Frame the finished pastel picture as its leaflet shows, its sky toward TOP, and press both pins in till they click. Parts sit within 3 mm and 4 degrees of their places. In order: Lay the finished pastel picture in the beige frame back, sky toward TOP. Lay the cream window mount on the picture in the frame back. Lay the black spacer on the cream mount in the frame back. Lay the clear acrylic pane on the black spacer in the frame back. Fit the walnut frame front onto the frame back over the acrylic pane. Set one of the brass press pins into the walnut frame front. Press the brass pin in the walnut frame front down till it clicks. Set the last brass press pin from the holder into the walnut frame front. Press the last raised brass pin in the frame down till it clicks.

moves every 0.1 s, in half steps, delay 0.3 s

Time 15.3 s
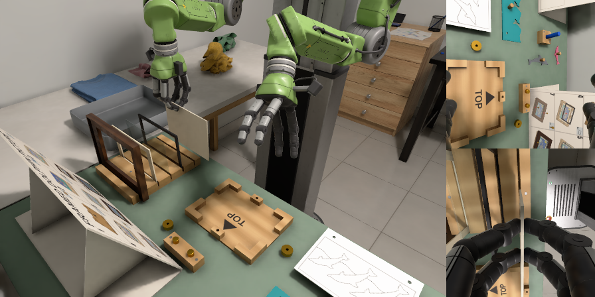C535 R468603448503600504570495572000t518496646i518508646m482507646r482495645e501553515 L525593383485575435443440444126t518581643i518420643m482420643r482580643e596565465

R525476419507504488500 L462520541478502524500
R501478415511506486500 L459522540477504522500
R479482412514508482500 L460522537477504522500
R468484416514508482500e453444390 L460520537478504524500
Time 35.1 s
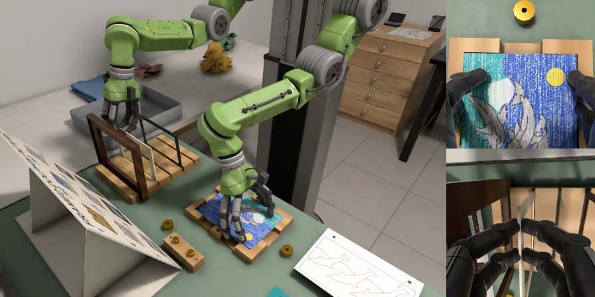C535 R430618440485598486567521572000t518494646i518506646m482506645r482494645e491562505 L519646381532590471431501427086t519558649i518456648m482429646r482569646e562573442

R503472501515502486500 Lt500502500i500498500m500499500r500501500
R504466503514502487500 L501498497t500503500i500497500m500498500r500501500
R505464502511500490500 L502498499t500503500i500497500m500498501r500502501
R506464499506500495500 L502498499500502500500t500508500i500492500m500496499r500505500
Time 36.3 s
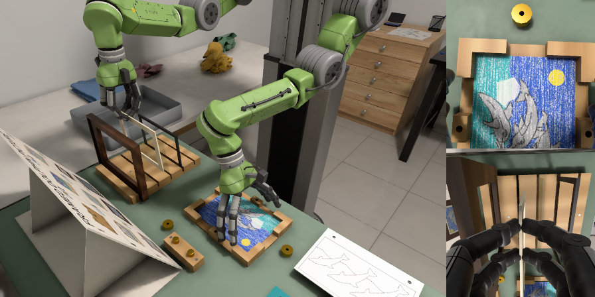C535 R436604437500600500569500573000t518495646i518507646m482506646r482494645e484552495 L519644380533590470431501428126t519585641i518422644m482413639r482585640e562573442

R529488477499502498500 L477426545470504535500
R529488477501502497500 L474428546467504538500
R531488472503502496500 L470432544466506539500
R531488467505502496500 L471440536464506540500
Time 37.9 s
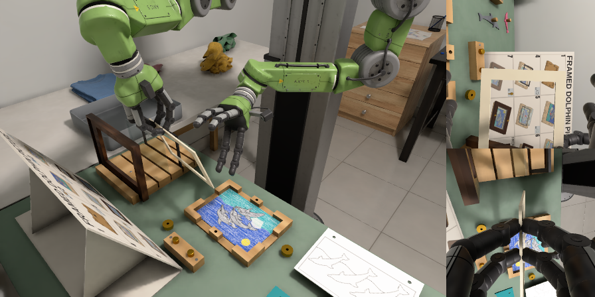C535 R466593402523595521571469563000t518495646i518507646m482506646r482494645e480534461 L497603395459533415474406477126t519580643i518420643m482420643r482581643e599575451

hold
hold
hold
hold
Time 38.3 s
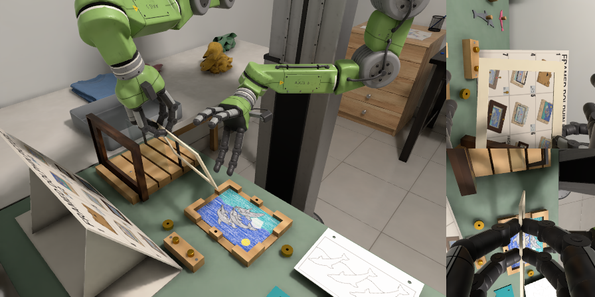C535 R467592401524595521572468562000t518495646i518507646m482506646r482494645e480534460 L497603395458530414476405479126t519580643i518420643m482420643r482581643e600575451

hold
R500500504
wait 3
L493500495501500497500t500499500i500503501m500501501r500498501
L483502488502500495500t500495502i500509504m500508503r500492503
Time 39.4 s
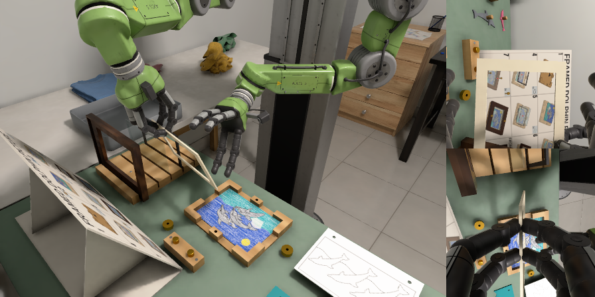C535 R467592401524595521572468562000t518495646i518507646m482506646r482494645e480534460 L494604393458532415473406478126t519578644i518425645m482424645r482576644e598575451

R501498502 L489504492502500499500
L496502500r500501499
hold
hold
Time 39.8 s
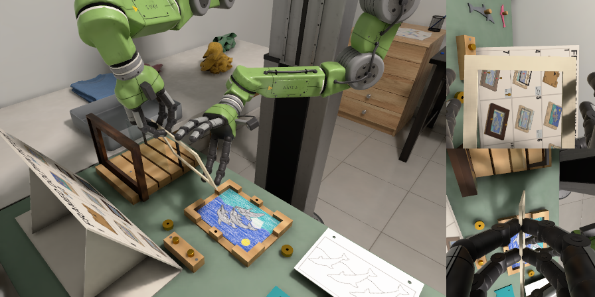C535 R467592401524595521572468562000t518495646i518507646m482506646r482494645e480534460 L489606388459535416470408477126t519578644i518423645m482423645r482578645e591577452

L501498502t500494502i500502501m500503501r500498501
Lt500489503i500507503m500508503r500492503
Lt500487502i500511503m500511502r500490502
Lt500493500i500510501m500510501r500490501
Lt500498500i500511501m500501501r500499501
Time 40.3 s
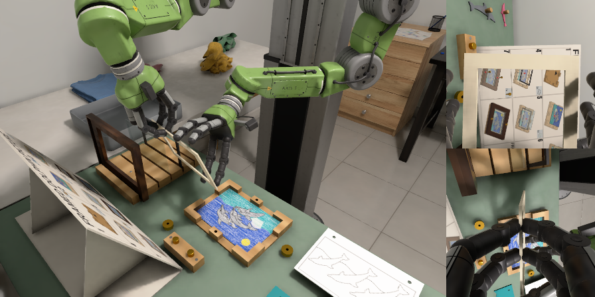C535 R467592401524595521572468562000t518495646i518507646m482506646r482494645e480534460 L488606388459535416470408476126t519575645i518422644m482423645r482577645e590577452

Lt500497500i500511500m500500501r500500501
Lt500493500i500505500
Rt500527482i500461471 Lt500493500i500504500
Lt500503501i500504501m500508503r500491503
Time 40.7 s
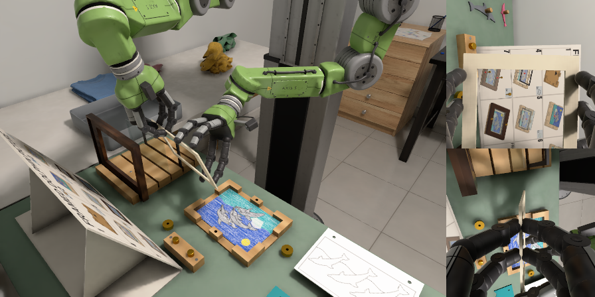C535 R467592401524595521571468562000t518495646i518507646m482506646r482494645e480534460 L488606388459535416470408476113t519565647i518436647m482428646r482572646e590577453

Lt500499502i500512501m500517504r500484504
Lt500494503i500517502m500523505r500478505
Lt500492502i500514501
Li500508501
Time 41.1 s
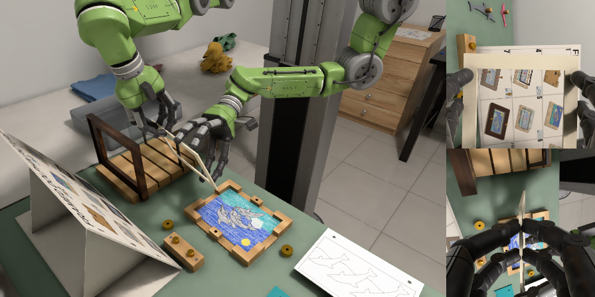C535 R467592401524595521572468562000t518495646i518507646m482506646r482494645e480534460 L488606388459535416470408476103t519562647i518443647m482428646r482571646e590577452

Li500504500
hold
Lt500496500
hold
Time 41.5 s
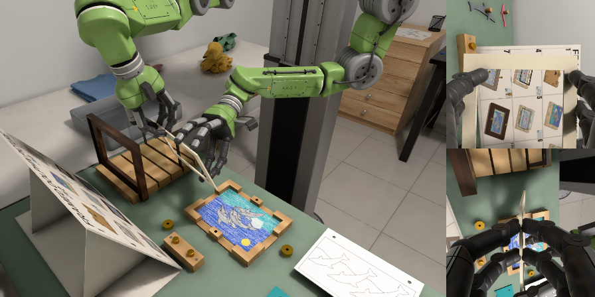C535 R467592401524595521572468562000t518495646i518507646m482506646r482494645e480534460 L488606388459535416470408476085t519559649i518458649m482429647r482570647e590577452

Rt500521488i500469481m500470482r500529482
Rt500507497i500488495m500489495r500511495
Rt500499500i500501500m500501500r500499500
Rt500499500
Rt500499499i500501499m500501499r500499499
Rt500498499i500501499m500501499r500499499
Rt500495500i500504500m500504500r500496500
Rt500495500i500505500m500505500r500494500
Rt500496501m500504501r500496501
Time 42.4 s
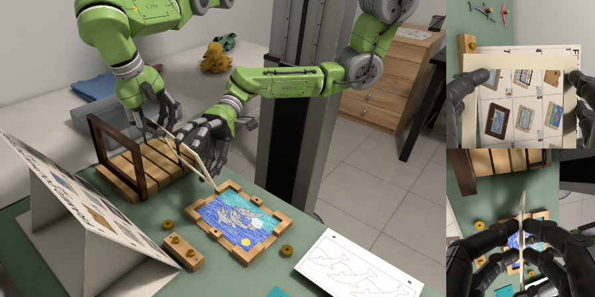C535 R467592401524595521572468562002t518492646i518510646m482509646r482491645e480534460 L488606388459535416470408476084t519559649i518459648m482429646r482570647e590577452

hold
Rr500499501
R497496504 L502502504
R493492508t500497500i500503500m500503500r500497500 L504504503
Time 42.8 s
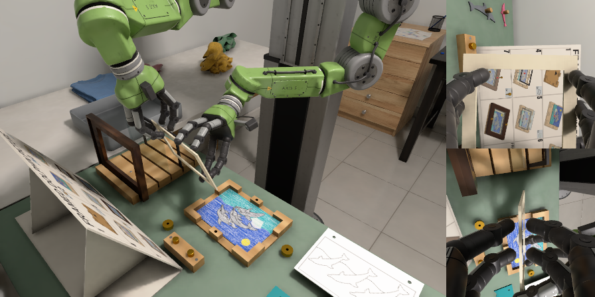C535 R467592401524595521572468562012t518486647i518514646m482514646r482486646e480534460 L488606388459535416470408476084t519559649i518459648m482429646r482570647e590577452

R485488519t500493500i500506501m500507500r500493500 L508512503503500496500
R480488532497498504500 L514520502507500492500
R474496553494498505500 L525528497516498483500
R471504572493496508500i500502500 L534532492523498475500
R471512590490494512500 L541538489532498469500m500523505
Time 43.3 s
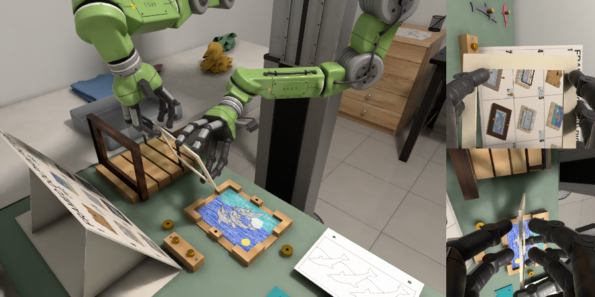C535 R465591402524595521572468562018t518483647i518517646m482517647r482483646e479533461 L489608388459536416469408475084t519559649i518459648m482429646r482570647e590577453

R471518599488494512500 L546542484536496465500r500481504e478484509
R470520602488494512500 L549544483537496462500
R469520600491494513500e531546592 L548544483539496461500
R471524596491494513500e531556583 L547544482539496461500
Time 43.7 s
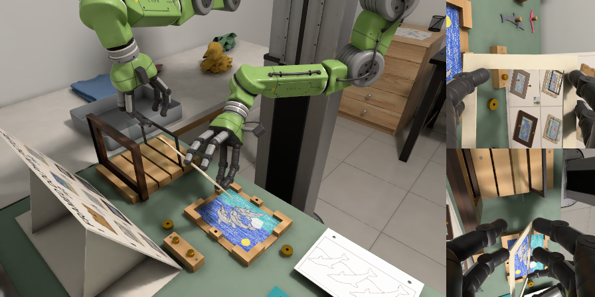C535 R459592416518597515572477566026t518479647i518521647m482521647r482479646e482538476 L496616386468556424455420460084t519559649i518459648m482429646r482570647e590575454

R473526591493494512500e532554575 L546542480538498464500e445492478
R477528580494496510500 L542542482536498465500e444486472
R481530570495498507500 L539544485532496466500
R485532556496498506500 L532542489526496472500
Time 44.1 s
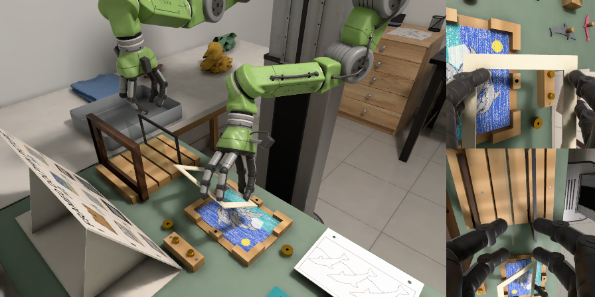C535 R452596438508600506570490570026t518479647i518521647m482521647r482479646e489548497 L507627383489582443437450440083t519559649i518459648m482429646r482570647e582574454

R487526542498498505500 L524536490521498479500
R492518529499498503500 L515528495515498486500
R497510517 L510516497509500491500
R500506509 L506506499
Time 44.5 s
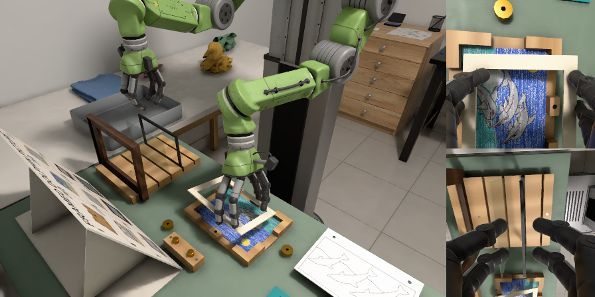C535 R447602452502600501569498572026t518479647i518521647m482521647r482479646e495555509 L516637380511593465430482431083t519559649i518459648m482429646r482570647e571572447

hold
hold
hold
hold
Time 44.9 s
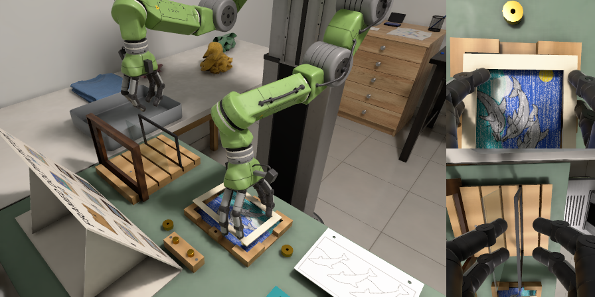C535 R445606456501600500568499573026t518479647i518521647m482521647r482479646e497557511 L518641379518594472429493430083t519559649i518459648m482429646r482570647e567572444

R503498501498500501500
hold
hold
R503508501 L500502500
R502520499 L500506500502500499500
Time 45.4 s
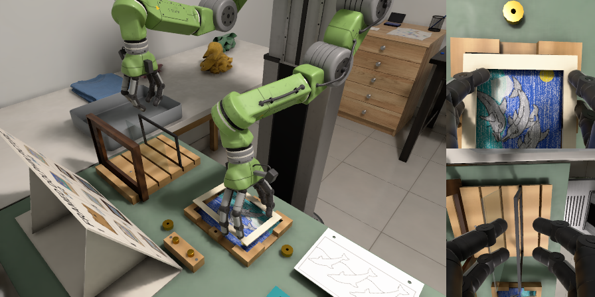C535 R445605456500600500568500573026t518479647i518521647m482521647r482479646e497557512 L518641379518594472429493430083t519559649i518459648m482429646r482570647e567572444

R502534499 L500510500
R503544501t500503500i500497500m500497500r500503500 L500510500499500498500m501524505
R501544502501500502500t500505500i500495500m500495500r500505500 L502508499
R501534502t500505500i500495500m500495500 L502504499499500498500
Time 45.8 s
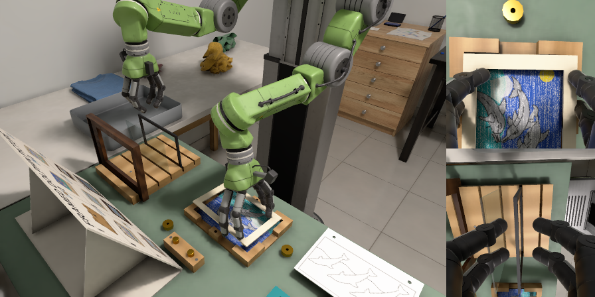C535 R446608456500600500568500573026t518479647i518521647m482521647r482479646e497558512 L518642379518594472429493430083t519559649i518459648m482429646r482570647e566572444

R501520502t500505500i500495500m500495500r500505500 L504502498498500496500m501524505
R504510503t500505500i500495500m500495500r500505500 L503502501496500495500m501524505
R501504502t500505500i500494500m500495500r500505500 L501502502493500495500m501524505r501482504
Rt500505500i500494500m500495500r500505500 L501502502492500493500m501524505r501482504
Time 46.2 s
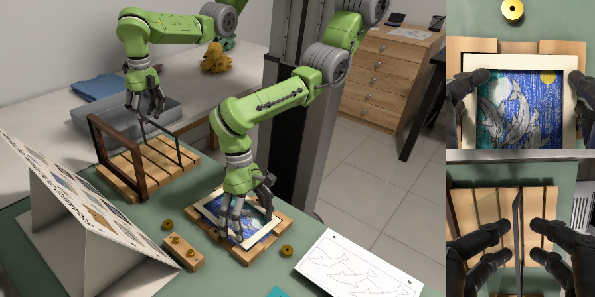C535 R445616456500600500568500573017t518483647i518517647m482517647r482483647e498562512 L518644379520594472429494429083t519559649i518459648m482429646r482570647e566572443

Rt500505500i500494500m500495500r500505500 L502502504m501524505r501482504
Rt500505500i500494500m500495500r500505500 L503502505498500496500m501524505r501482504
R503498501t500500499i500499500m500494500r500505500 L503502505m501524505r501482504
Rt500506497i500490496m500492496r500508497 L502502504503500496500m501524505r501482504
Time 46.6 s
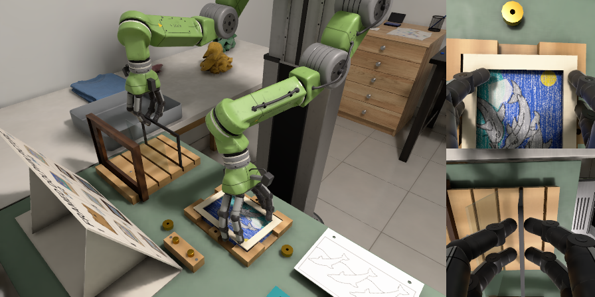C535 R445618456500600500568500573005t518490647i518511647m482511647r482488647e498562512 L518644378524592468429494430083t519559649i518459648m482429646r482570647e565573443

Rt500518491i500475486m500476487r500523487 L501502502505500496500m501524505r501482504
Rt500528484i500463474m500464475r500536475 L500502500505500496500m501524505r501482504
Rt500530481i500460470m500461471r500539471 L501502502505500496500t499496501m501524505r501482504
Rr500538472 L503502501505500496500m501524505r501482504
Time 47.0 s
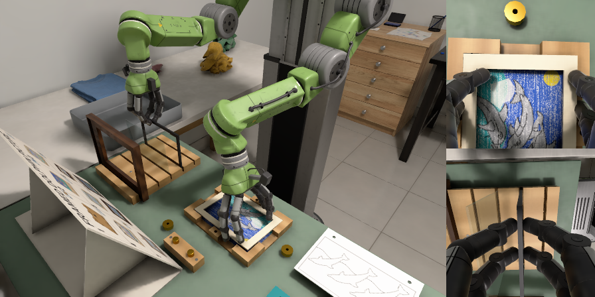C535 R446618456500600500568500573002t518491647i518509648m482508648r482491647e498562512 L519645379526591468429496430084t519559649i518459648m482429646r482570647e564573443

Rt500528482 Lm501524505r501482504
Rm500462472 Lm501524505r501482504
Lm501524505r501482504
Lm501524505r501482504
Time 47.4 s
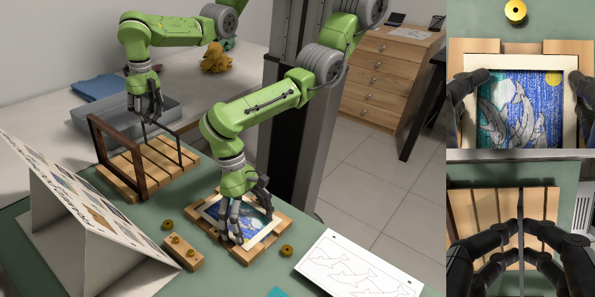C535 R445618456500600500568500573000t518493646i518507646m482507646r482493646e498562512 L519646379529591471429501430084t518559649i518459648m482429647r482570647e562572441

Lm501524505r501482504
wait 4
R501496502
R501490502 Lt500497500m500518504r500486503
R503482501 Lt500499500m500506502r500495501
R503476501 L500500500499500498500t500501500i500499500m500499500r500501500
R502470499 Lt500502500i500498500
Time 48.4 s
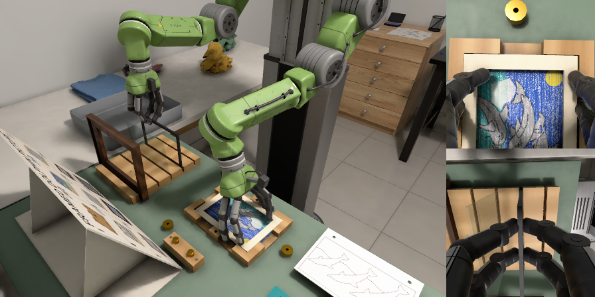C535 R445618456500600500568500573000t518493646i518507646m482507646r482493646e498562512 L519646379530591471429501430083t518559649i518459648m482429647r482570647e562572441

R500468500 Lt500502500i500497500m500498500r500501501
R503468496501500497500 Lt500503500i500497500m500498500r500501500
R506472490 Lt500507500i500492500m500495498r500505498
R511478481503502496500 Lt500512499i500481499m500490495r500513494
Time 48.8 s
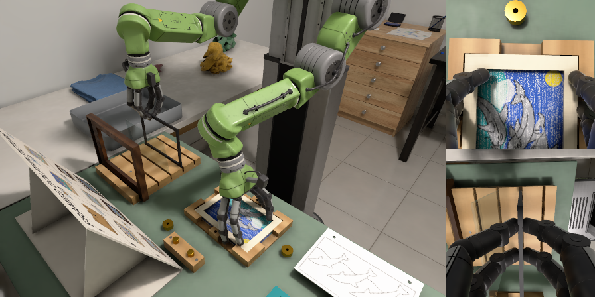C535 R446613456499600500568500573000t518493646i518507646m482507646r482493646e498561512 L519646379530591471429501430085t518559649i518458648m482427646r482572646e561572441

R515482475505502496500 L500498500t500521493i500472498m500486491r500516490
R516484470506502495500 L500490500t500521490i500471495m500490493r500510493
R516486470506502495500 L501482502498500501500t501523488i500470492m500496497r500503497
R518486469505502493500 L502468508494500505500t501520490i500468489m500501501r500499501
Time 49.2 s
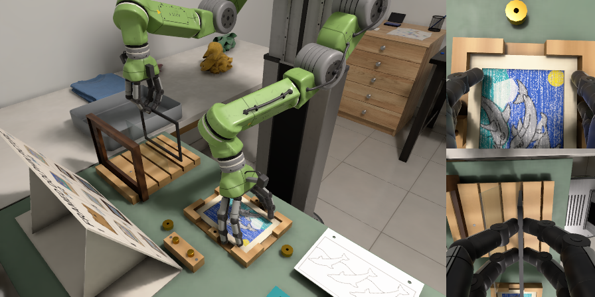C535 R447607454501600501569498573000t518493646i518507646m482507646r482493646e496558510 L519646379530591471429501430100t518565650i518449649m482422644r482578644e561572441

R518484469504504494500 L500454518492502511500t501500500i500492495m500503502r500497502
R519484471504504494500 L496440533485502519500t500494504i500501500m500504503r500496503
R519486471504502494500 L492432548477502527500t499494504m500504503r500495503
R518486469505502496500 L490428561469502533500m500504503r500496503
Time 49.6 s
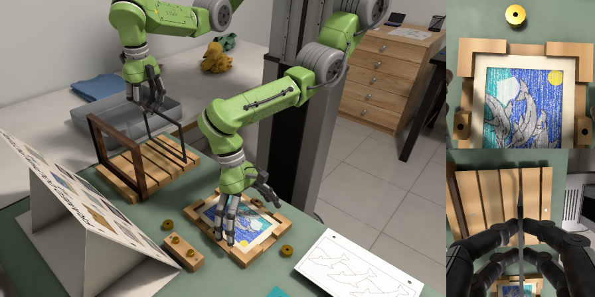C535 R450605447506600506570492571000t518493646i518507646m482507646r482493646e493555504 L518642379529591470429499430126t519587639i518418643m482413639r482587638e563572442

R518484469505502496500 L488426566467504538500t500498501
R521484465505502493500 L487432560466504539500
R523484460505502493500 L485440552465504542500
R527484451505504493500 L481450538465504542500
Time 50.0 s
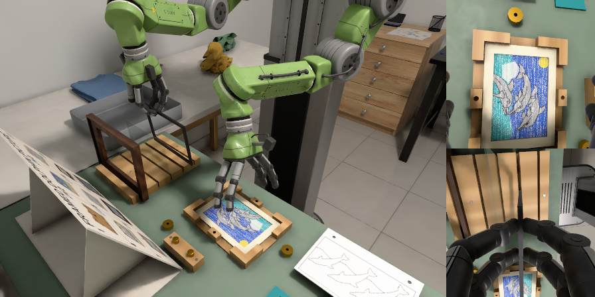C535 R454602440510599509571486569000t518493646i518507646m482507646r482493646e490552498 L516628389511588454430474433126t518581643i518419643m482418642r482582642e578571452

R533484444505504493500e490470452 L479458526465504542500
R537482440505504493500e492460448 L478466519465504542500
R538480437505504493500e492454444 L478470515465504542500
R539482439505502493500e493462441 L479472512467504538500e518504482
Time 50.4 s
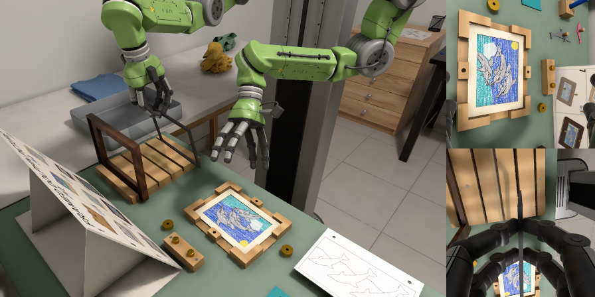C535 R459598431515598514571480567000t518493646i518507646m482507646r482493646e487547489 L512614399485573433442439447126t519580643i518419643m482419643r482581643e597569454

R540482440505502491500e494472443 L479474512470504535500e509502487
R534484450504504494500 L486480512477504527500e503504483
R524486462502504495500 L489486510485502519500
R515492477 L496494506491502509500
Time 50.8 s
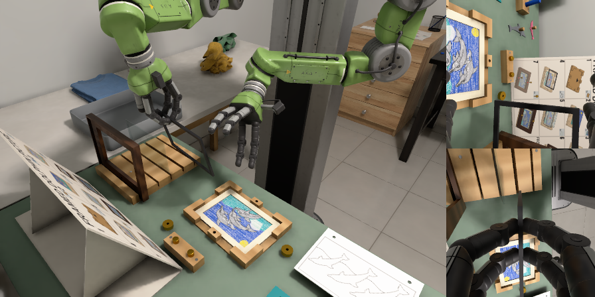C535 R467595418520596519571472564000t518493646i518507646m482507646r482493646e485538476 L507606401466546418463413466126t519580643i518419643m482419643r482581643e605570448

R507494492499500498500
R503498501
R501498502 L499498503
L499498503
